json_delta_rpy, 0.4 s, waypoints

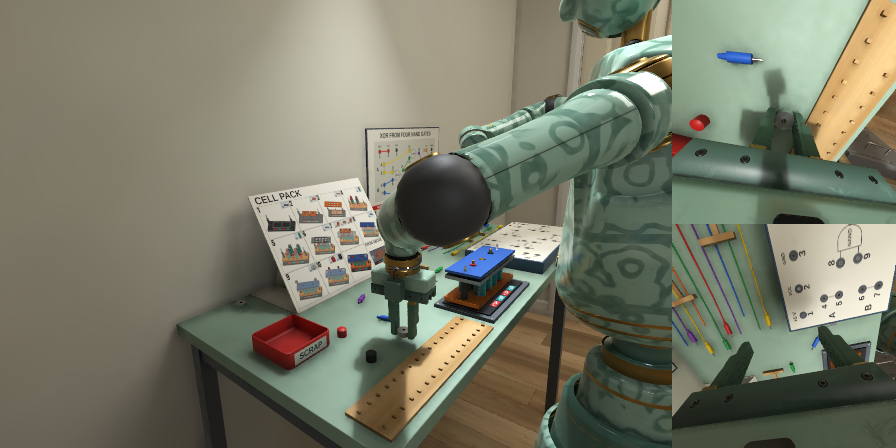R 417 -299 155, 0 1 -100, -99 12 0, 92. L 378 267 27, 0 -1 -100, -100 0 0, 24. Base. Camera 99 856 388, 57 -79 -22, -82 -58 -5

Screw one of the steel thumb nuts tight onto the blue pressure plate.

{"right": {"position": {"x": -0.2, "y": -0.2, "z": 0.1}}, "left": {"position": {"x": -14.8, "y": -50.4, "z": 57.0}, "rotation": {"roll": 0.0, "pitch": 0.1, "yaw": 9.9}, "grip": 0.13}}
